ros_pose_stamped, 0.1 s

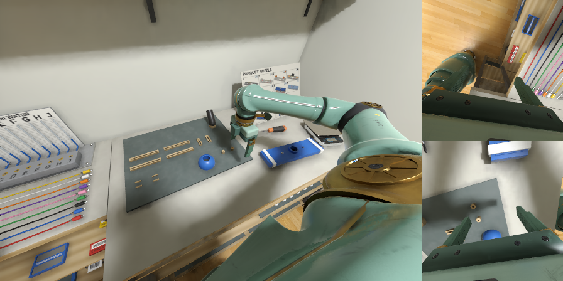R 407 -387 102, 0 -1 -100, -97 23 0, 100. L 409 355 161, 1 0 -100, 99 -15 1, 100. Base. Head -37 44. Camera 154 -49 522, 57 -43 -70, -60 -80 0
right_pose: {position: {x: 0.4069, y: -0.3870, z: 0.1025}, orientation: {x: 0.622, y: -0.783, z: 0.003, w: 0.004}}
right_gripper: {position: 0.1001}
left_pose: {position: {x: 0.4086, y: 0.3548, z: 0.1611}, orientation: {x: 0.759, y: 0.651, z: 0.003, w: 0.002}}
left_gripper: {position: 0.1004}
base: {forward: 0.0000, left: 0.0000, turn_left: 0.000}
head: {pan: -0.642, tilt: 0.771}

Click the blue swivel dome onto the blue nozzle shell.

right_pose: {position: {x: 0.4335, y: -0.3338, z: 0.1010}, orientation: {x: 0.629, y: -0.778, z: 0.003, w: 0.005}}
left_pose: {position: {x: 0.4084, y: 0.3546, z: 0.1609}, orientation: {x: 0.759, y: 0.651, z: 0.002, w: 0.002}}
